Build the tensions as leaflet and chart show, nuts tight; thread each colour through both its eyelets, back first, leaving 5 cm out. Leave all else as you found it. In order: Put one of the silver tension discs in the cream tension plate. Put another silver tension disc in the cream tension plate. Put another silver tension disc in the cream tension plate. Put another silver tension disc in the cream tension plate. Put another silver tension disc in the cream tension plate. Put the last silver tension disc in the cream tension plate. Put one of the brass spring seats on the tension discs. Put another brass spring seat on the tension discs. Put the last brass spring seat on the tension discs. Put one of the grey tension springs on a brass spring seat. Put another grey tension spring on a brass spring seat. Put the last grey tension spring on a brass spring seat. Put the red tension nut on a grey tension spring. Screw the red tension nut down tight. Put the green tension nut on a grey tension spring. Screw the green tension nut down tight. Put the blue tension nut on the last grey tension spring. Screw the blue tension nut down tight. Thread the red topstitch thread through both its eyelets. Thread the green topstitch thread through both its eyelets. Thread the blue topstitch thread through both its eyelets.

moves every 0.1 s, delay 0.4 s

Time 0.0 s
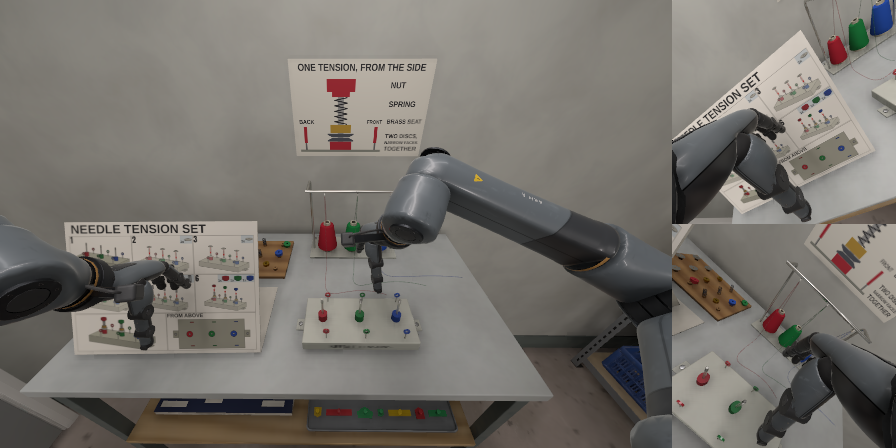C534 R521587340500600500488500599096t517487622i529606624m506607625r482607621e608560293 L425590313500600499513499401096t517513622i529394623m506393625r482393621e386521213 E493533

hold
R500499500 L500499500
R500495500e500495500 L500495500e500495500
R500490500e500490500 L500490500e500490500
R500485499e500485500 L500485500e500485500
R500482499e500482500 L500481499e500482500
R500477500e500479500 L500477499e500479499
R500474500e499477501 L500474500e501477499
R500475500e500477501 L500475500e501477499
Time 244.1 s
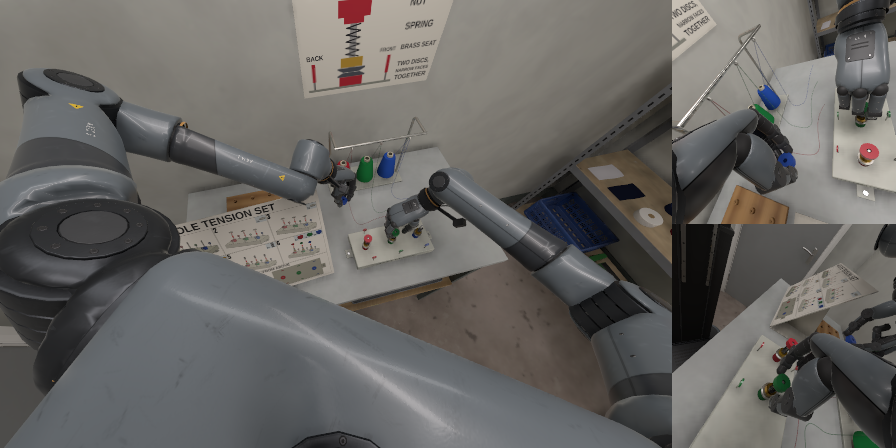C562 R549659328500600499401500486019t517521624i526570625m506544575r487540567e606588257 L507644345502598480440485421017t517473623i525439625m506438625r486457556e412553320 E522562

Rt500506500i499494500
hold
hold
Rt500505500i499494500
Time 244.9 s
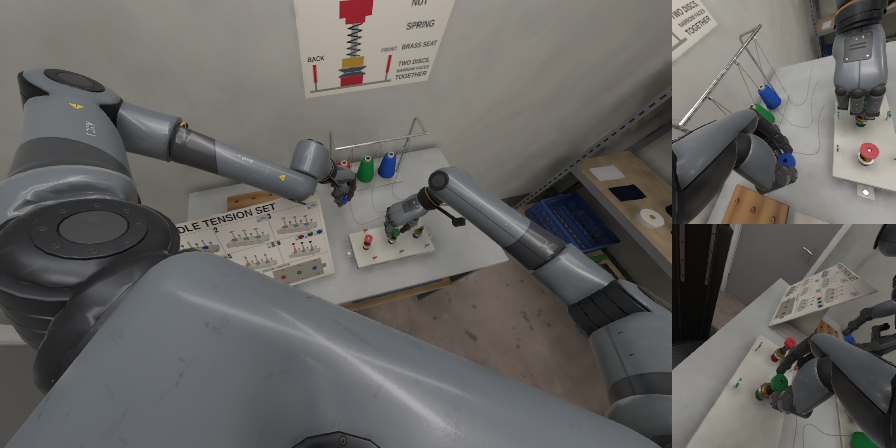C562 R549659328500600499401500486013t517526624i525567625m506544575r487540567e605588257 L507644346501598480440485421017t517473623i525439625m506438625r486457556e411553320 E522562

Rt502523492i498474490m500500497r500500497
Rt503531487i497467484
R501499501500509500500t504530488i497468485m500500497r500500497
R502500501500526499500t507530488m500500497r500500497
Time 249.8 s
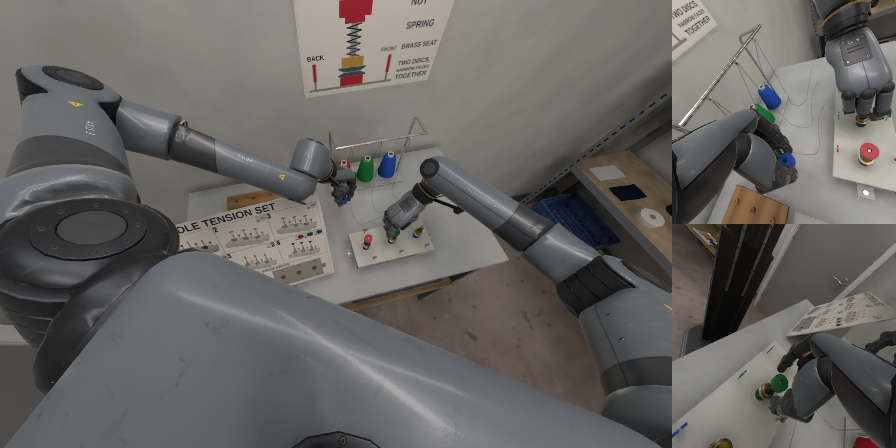C562 R549659328500600499413500450021t516520623i526572625m506544575r487540566e600585266 L507644346501598480440485421017t517472623i525439625m506438625r486457556e412552320 E522562

R499500501
R498501502
hold
hold
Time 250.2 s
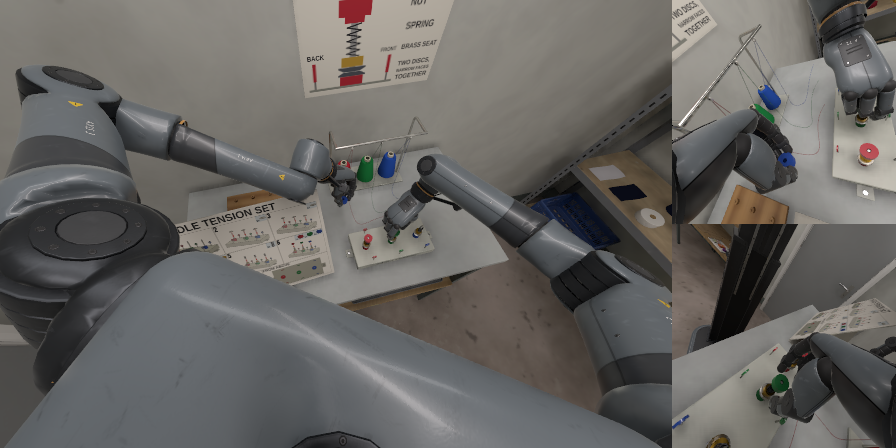C562 R549659328500600499414499449021t516520623i526572625m506544575r487540566e599585267 L507644346501598480440485421017t517472623i525439625m506438625r486457556e411552320 E522562

hold
R500500499501500499500 Lt500491498
Rt501502501i500497500
Rt501504501i500495500
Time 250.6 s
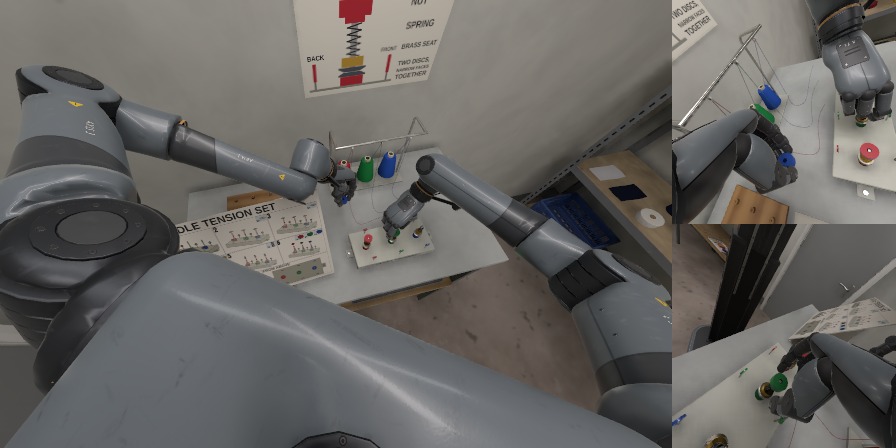C562 R549659328500600499414499449021t516520623i526572625m506544575r487540566e599585267 L507644346501598480440485421017t517472623i525439625m506438625r486457556e412552320 E522562

R499500500i499495500
Rt500505500i500495500
Rt500506500i500495500
Ri500494500
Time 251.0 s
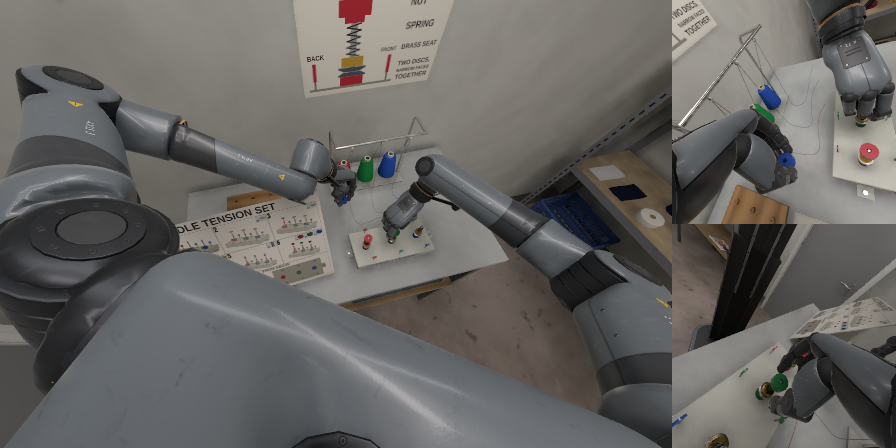C562 R549659328501600500414501449019t517522624i526570625m506544575r487540566e599585267 L507644346501598480440485421017t517472623i525439625m506438625r486457556e412552320 E522562

Rt500505500i500499500
Rt500506498i499493498
Rt501518494i498482493m500500497r500501498
Rt503528489i498471487r500500497
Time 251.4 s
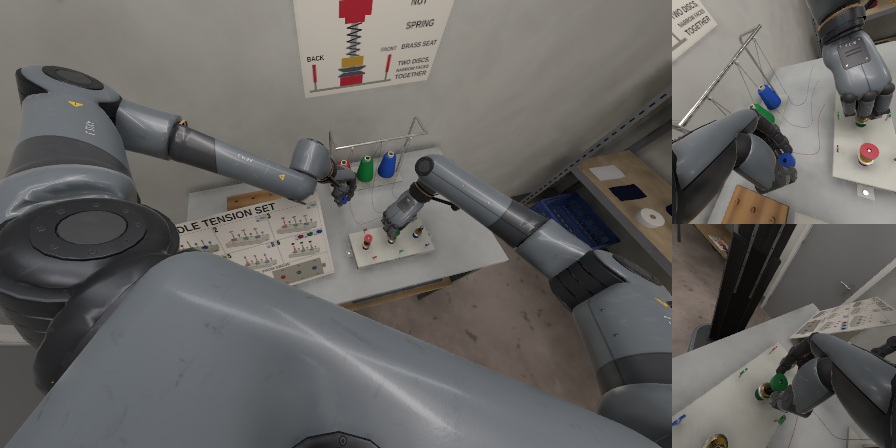C562 R548659328501600500414501449011t517527624i525566626m506544575r487540566e599585267 L507644346501598480440485421017t517472623i525439625m506438625r486457556e412552320 E522562

R500500500t504531487i497468485m500500497
Rm500500497r500500497
Rm500500497r500500497
Rt508529488m500500497
Rt509529488m500500497r500500497
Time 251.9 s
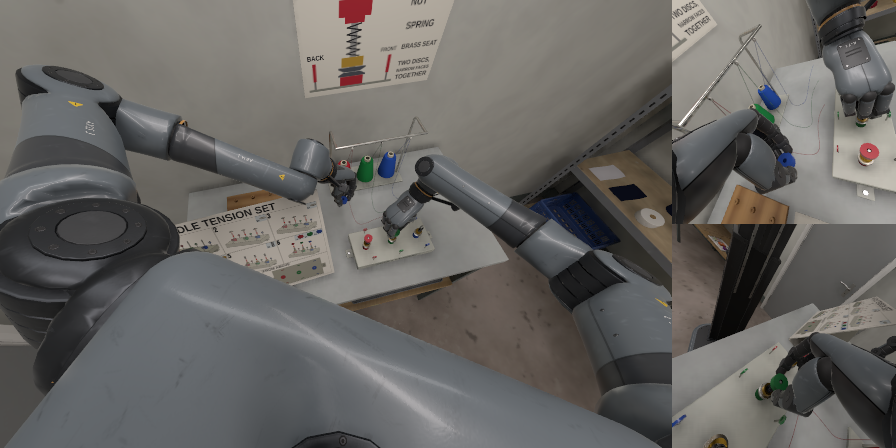C562 R548660328501600499414500449008t515530623i525564625m506544572r487540564e599585267 L507644346501598480440485421017t517472623i525439625m506438625r486457556e412552320 E522562

R499499501501502500500
R500499501501510500500t510529488m500500497r500501497
R500499501500518500500
R500500502500522500500m500500497r500501498
